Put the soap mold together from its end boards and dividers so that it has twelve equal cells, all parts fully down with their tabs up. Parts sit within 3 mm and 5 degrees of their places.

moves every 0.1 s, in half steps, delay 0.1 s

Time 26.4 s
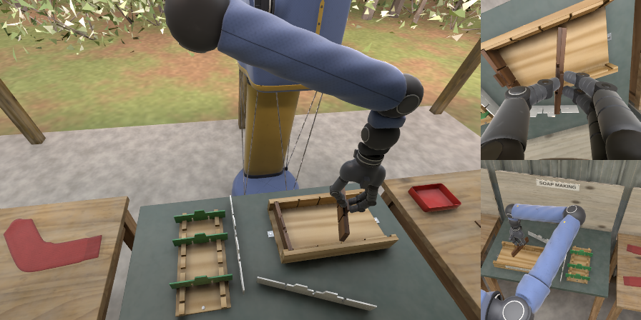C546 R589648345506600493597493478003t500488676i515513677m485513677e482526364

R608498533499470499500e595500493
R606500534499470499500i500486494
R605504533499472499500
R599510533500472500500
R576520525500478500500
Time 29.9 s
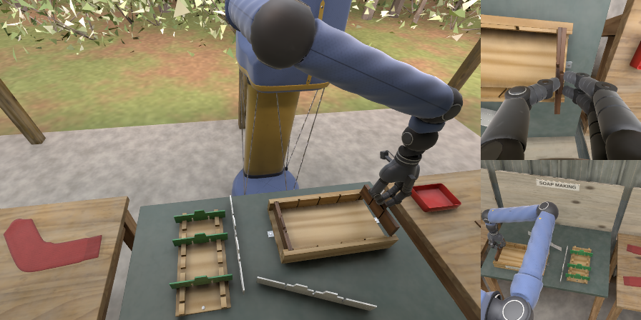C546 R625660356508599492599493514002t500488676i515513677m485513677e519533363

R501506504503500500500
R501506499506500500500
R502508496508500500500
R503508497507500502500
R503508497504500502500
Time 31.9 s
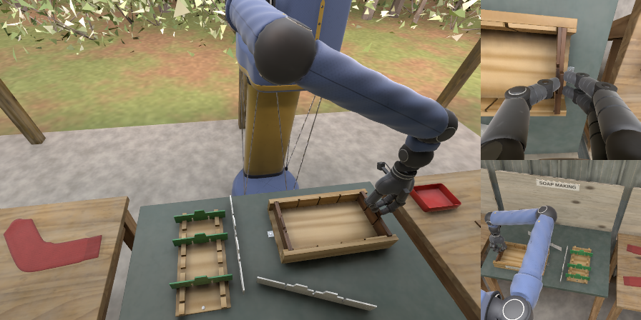C546 R626672355507600499599493514003t500488676i515513677m485513677e522541362

R503506503
R503502503
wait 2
Rt500509496i500492497m500492497
R501498501t500501500i500499500m500499500
Rt500499500i500501500m500501500
R501496501t500498500i500503500m500503500
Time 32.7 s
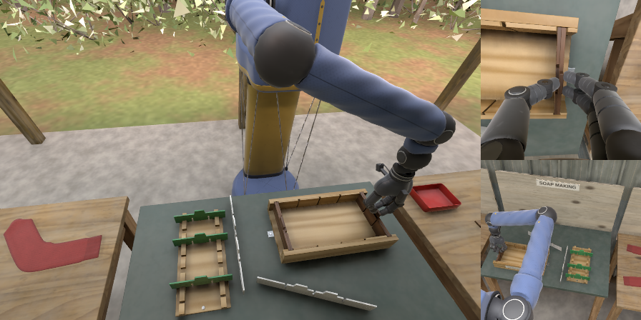C546 R626673355507600499599493514005t500486676i515513678m485513678e522543362

R501482501t500497500i500504500m500504500
R501464501t500492500i500507500m500507500
R493450496499508496500t500489500i500509500m500508500
R482448490497518491500m500507500
R464460479499526487500e424492495
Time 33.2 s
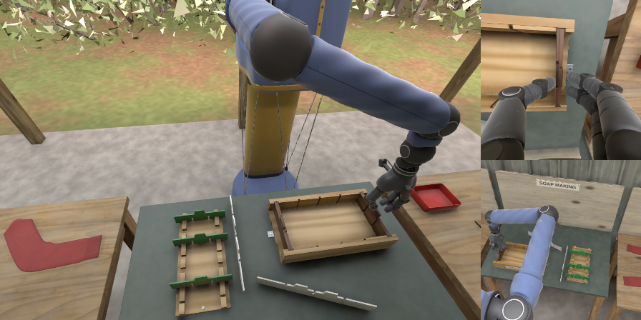C546 R625666354509600498599491510023t500476677i515522678m485522678e519539362

R456474470502532484500
R449488466502534484500
R449494463501534483500
R450496464502534482500
R449494463505536482500e399526510
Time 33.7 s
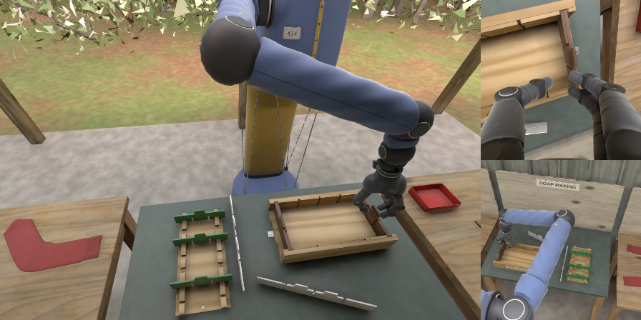C546 R613661345522597494596478482029t500474676i515524678m485524678e496541361

R447498464505534482500
R449498466505534482500
R447496464506534480500
R447500464508532482500
R449500463508532482500e410534527
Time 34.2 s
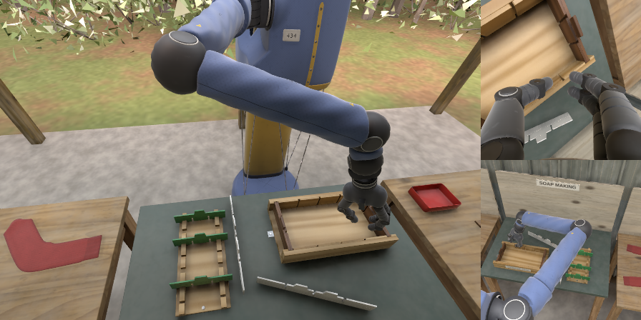C546 R600661336534594491582466455029t500474676i515524678m485525678e470548365

R452498463509532480500e413536530
R449498463509532480500e417536531
R447502464509532480500e415542536
R449498463511530479500e420538537
R449496463512530478500e424536539
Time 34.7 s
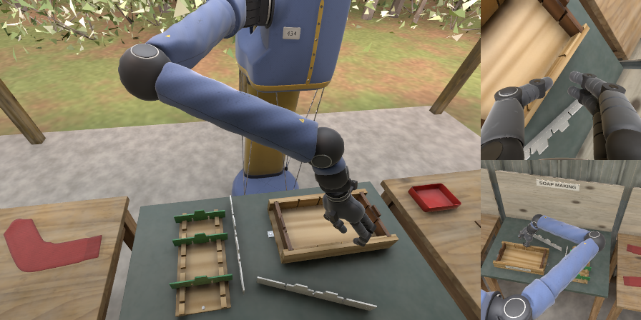C546 R585661325547587486556458429029t500474676i515524678m485525678e448557372

R449500466513530479500e429534539
R450498464513530479500e437532538
R449498463513528479500
R449500463515528478500
R449498463516528476500
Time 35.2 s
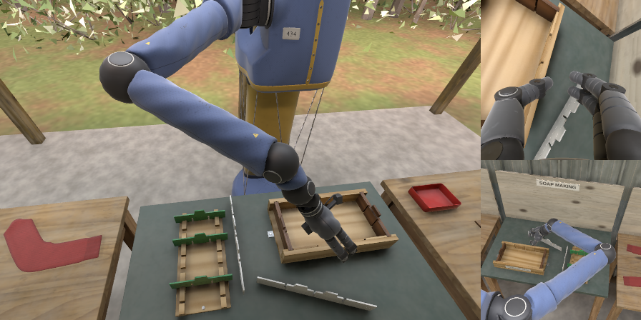C546 R571661315559579483527460412029t500474676i515524678m485525678e431565381

R450498464516526476500
R449498463516526476500e456526535
R449502463518526478500e462524533
R449500463518524478500
R449504463519524477500
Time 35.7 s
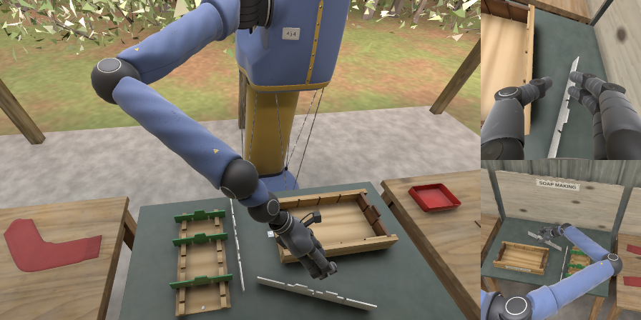C546 R557661304569569479498473404029t500474676i515524678m485525678e419572391

R450508464521524475500
R452516466520522478500
R461526473519520479500
R475532482516516482500
R487532493509510489500
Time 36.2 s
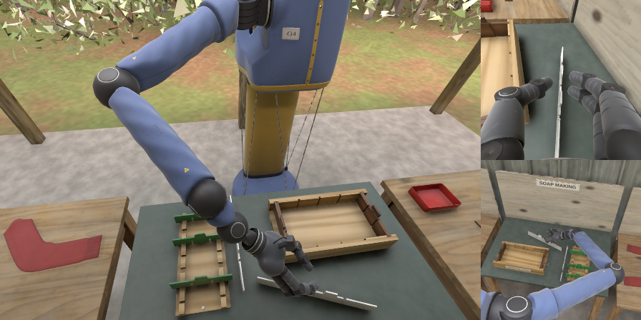C546 R545666295578559477476493403029t500474676i515524678m485525678e413581398

R499526499e507516499
R503514503
hold
hold
hold
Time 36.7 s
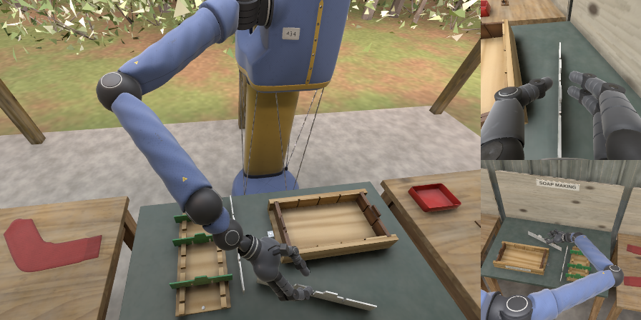C546 R544671294579557476473496404029t500474676i515524678m485525678e413585399

hold
hold
hold
R503496503
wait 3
R500502500t500505500i500496500m500496500
R499512499
R499524499499502501500t500505500i500496500m500496500
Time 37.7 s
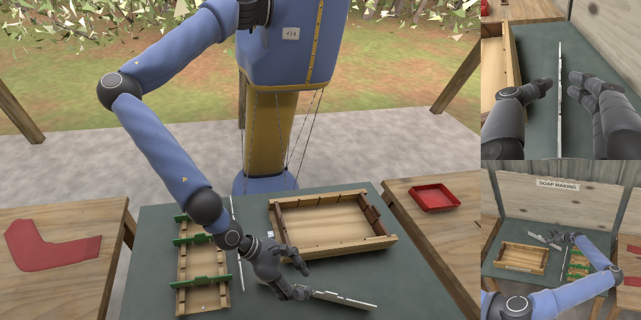C546 R544672294579557476473496404024t500476676i515523678m485523678e413585399

R500530500t500505500i500496500m500496500
R503534503t500505500i500496500m500496500
R503534503t500505500i500496500m500496500
R501526504t500505500i500496500m500496500
R500516503t500505500i500496500m500496500
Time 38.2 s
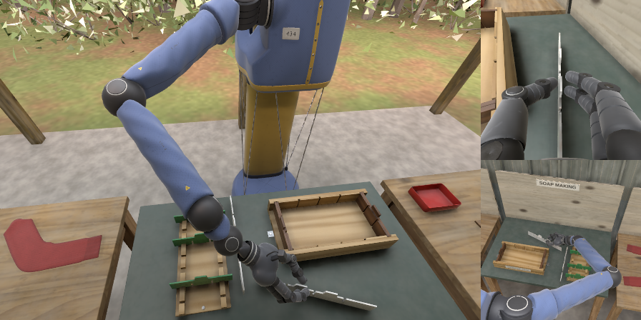C546 R544681294578557475472496404011t500484676i515517678m485517678e415590399

R500508503t500505500i500496500m500496500
Rt500505500i500496500m500496500
Rt500504500i500496500m500496500
Rt500501500i500499500m500501500
Rt500507497i500495498m500495498
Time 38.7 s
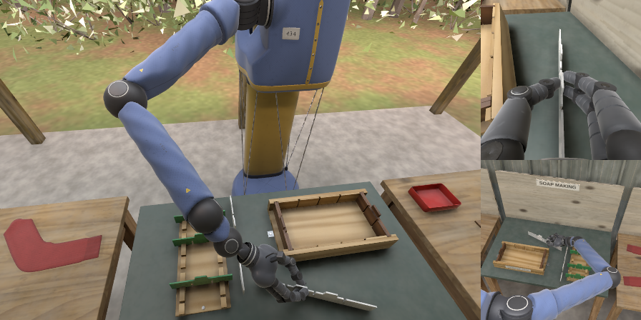C546 R543682294578557475472496404001t500489677i515513678m485513678e416591399

R503494503t500514492i500490495m500490495
R503478503t500519490i500486494m500486494
R501458501t500517491m500486494e494480497
R501432501i500486494e489466497
R503412503e484462501
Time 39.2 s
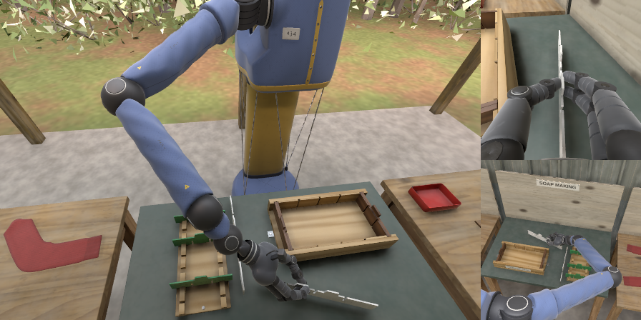C546 R543677294578557475472496404000t500491676i515512677m485512677e415589399

R509400516501492501500e487454495
R517402530501486501500e492452491
R534422556501482501500
R547446579500480503500
R555470594500478503500
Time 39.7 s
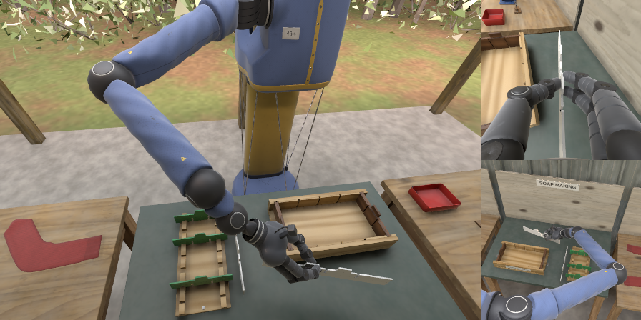C546 R548656302579558482481496402000t500491676i515512677m485512677e410577399

R558484597501478501500
R559494598501478501500e506498495
R559498601501478501500e509498492
R558502597500480500500e510500490
R554506589500482500500e513508491
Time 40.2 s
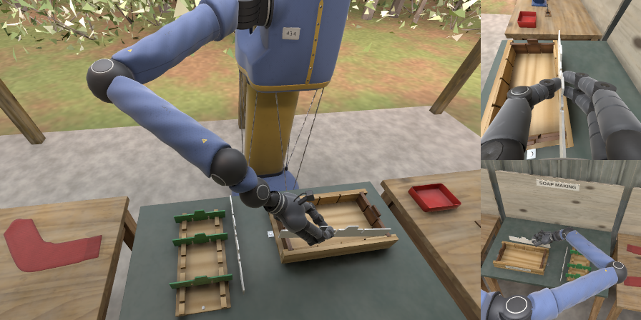C546 R563653328580560497499496400000t500491676i515512677m485512677e411576398

R540516566501486501500
R526524542501490501500
R511526517500494500500
R503524506
R500514503
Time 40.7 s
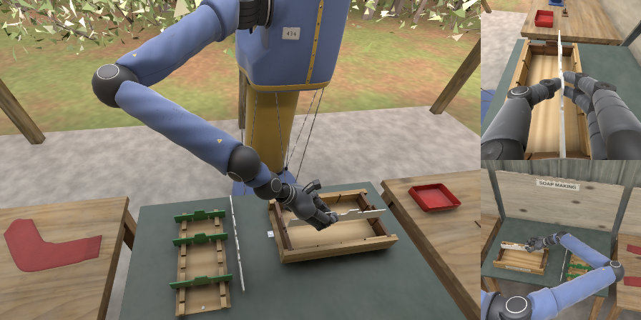C546 R570658340580560504508496400000t500491676i515512677m485512677e414578396

hold
hold
hold
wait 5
R504502502500502497500
R503506500499502496500
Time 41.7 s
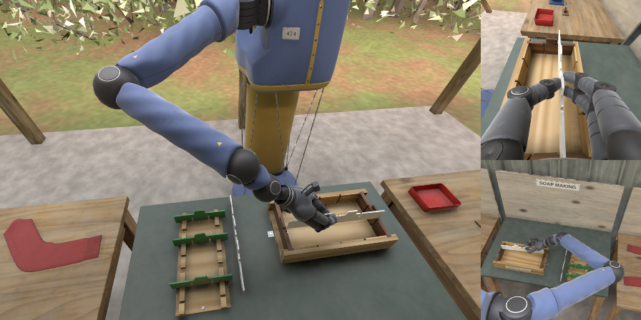C546 R570660340580560504509496400000t500491676i515512677m485512677e414580396

R501510501
R501508501
R503510503
R503508503
R503508503
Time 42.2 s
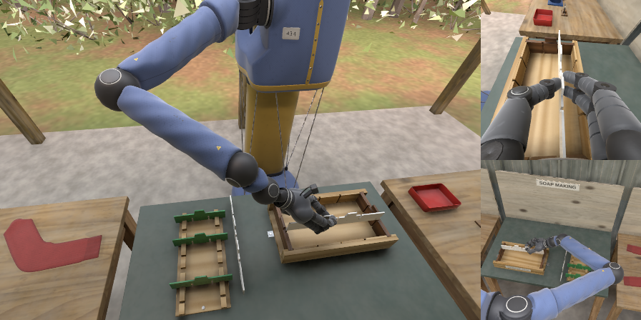C546 R570663339581559504508495400000t500491676i515512677m485512677e414582397

R506506503
R506506503
R506504503
R503506503500502497500
R501506501
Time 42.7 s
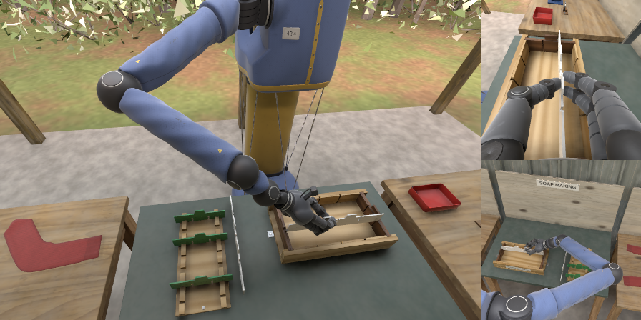C546 R571666340581559504508495400000t500491676i515512677m485512677e415583397

R499508501502500496500
R499508501
R499512501500500497500
R500510503e500506503
R500508503499500499500e500500500
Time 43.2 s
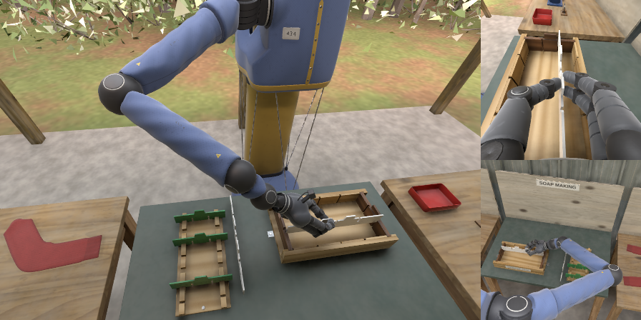C546 R571668339583556504507496400000t500491676i515512677m485512677e414586398

R501506501
R501510501
R501510504
R500510503
R501508501
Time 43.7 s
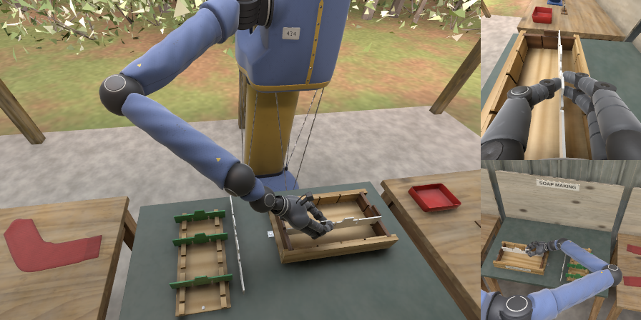C546 R570672340583556503507495400000t500491676i515512677m485512677e415587398

R501508501
R503510503
R501510501
R501510501
R500508503
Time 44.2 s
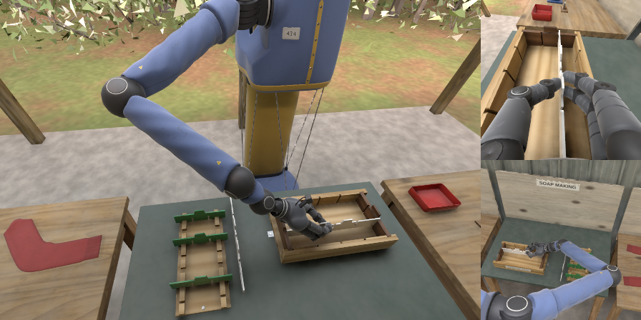C546 R570675339583556503507495400000t500491676i515512677m485512677e416588398

R501510504
R503510503
R501508501
R501506501
hold
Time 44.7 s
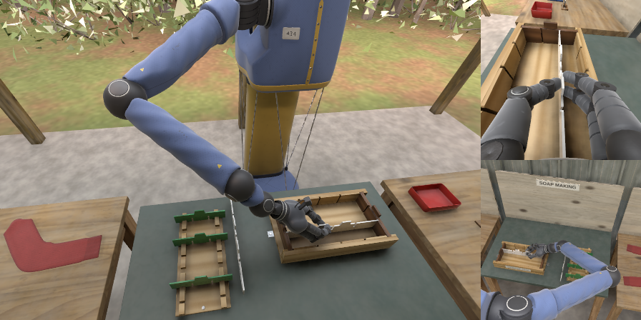C546 R570678340583556503507495400000t500491676i515512677m485512677e416590398

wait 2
R501496501t500513494i500488495m500489496
Rt500505498i500495498m500496498
Rt500499500i500501500m500501500
R501494501t500498500i500502500m500502500
R501480501t500497500i500503500m500503500
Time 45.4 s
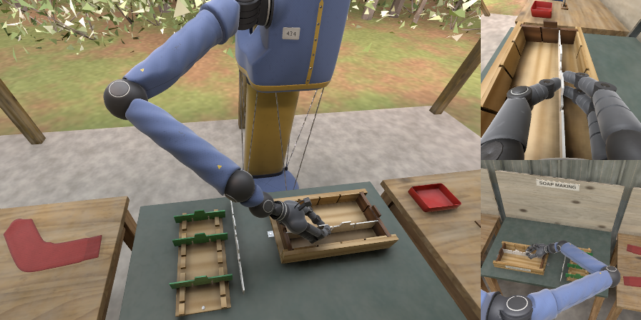C546 R570678339583556503507495400000t500490676i515512678m485512677e416590398

R500462503500502500500t500497500i500504500m500504500
R496446504501508504500t500487500i500511500m500511500e481474506
R490438507504516507500t500487500i500509500m500509500e473466512
R474440508504526510500e460466524
R454454510505532511500i500503500
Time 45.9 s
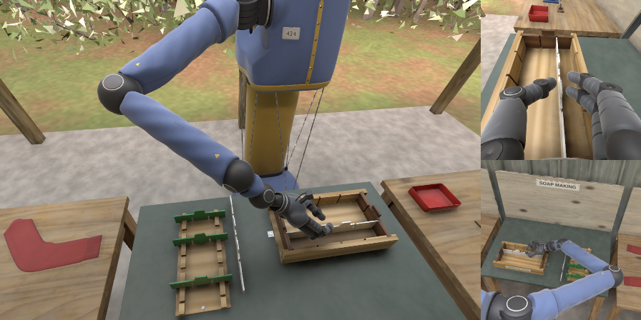C546 R569669340582558499501497400022t500478676i515522678m485522677e412585400

R442468511505536511500
R439480511505536511500
R436488511504538510500
R436492511503538509500e456482547
R436496511503538509500
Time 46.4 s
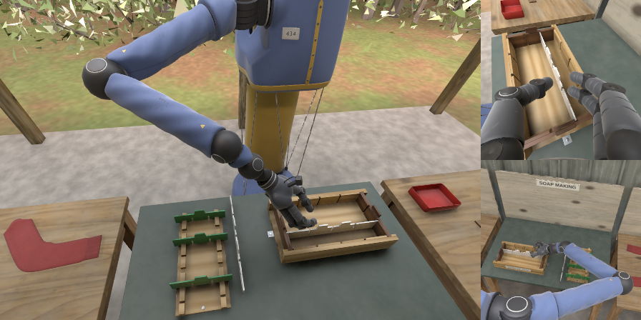C546 R554661341572566477470500405028t500474676i515525678m485524677e399579411

R442494511501536507500
R459498509501526504500
R477498505500514503500
R487498504500508503500
R487498504501508501500
